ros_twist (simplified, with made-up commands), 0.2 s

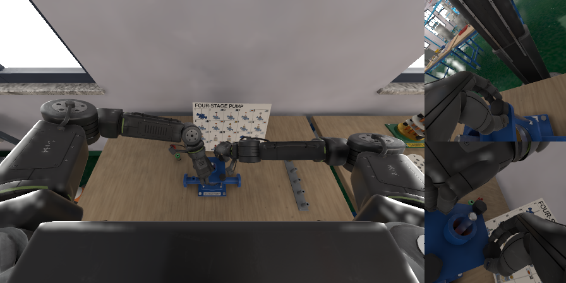R 399 -42 1025, 0 -1 -100, 73 69 -1, 23, tips 9 21 104, 20 57 105, 5 57 105, -8 36 47, -18 35 42. L 316 43 1024, 1 1 -100, 89 46 1, 23, tips 13 -22 104, 21 -58 105, 6 -58 105, -8 -36 47, -18 -35 43. Base. Head 0 57. Camera 125 -1 1589, 54 0 -84, 0 -100 0

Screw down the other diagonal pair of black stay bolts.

right_twist: {linear: {x: -0.007, y: 0.000, z: 0.002}, angular: {x: 0.01, y: 0.04, z: 1.89}}
right_gripper: {position: 0.026}
right_thumb: {thumb_x: 0.002, thumb_y: -0.010, thumb_z: 0.002}
right_index: {index_x: 0.001, index_y: 0.012, index_z: 0.000}
right_middle: {middle_x: -0.001, middle_y: 0.011, middle_z: 0.002}
right_ring: {ring_x: 0.000, ring_y: 0.000, ring_z: 0.000}
right_little: {little_x: 0.000, little_y: 0.000, little_z: 0.000}
left_twist: {linear: {x: 0.003, y: 0.002, z: -0.002}, angular: {x: -0.03, y: -0.01, z: 1.92}}
left_gripper: {position: 0.026}
left_thumb: {thumb_x: -0.002, thumb_y: 0.007, thumb_z: 0.001}
left_index: {index_x: 0.001, index_y: -0.006, index_z: 0.000}
left_middle: {middle_x: -0.003, middle_y: -0.011, middle_z: -0.001}
left_ring: {ring_x: 0.000, ring_y: 0.000, ring_z: 0.000}
left_little: {little_x: 0.000, little_y: 0.000, little_z: 0.000}
cmd_vel: {linear: {x: 0.000, y: 0.000}, angular: {z: 0.00}}
head: {pan: 0.00, tilt: 0.00}
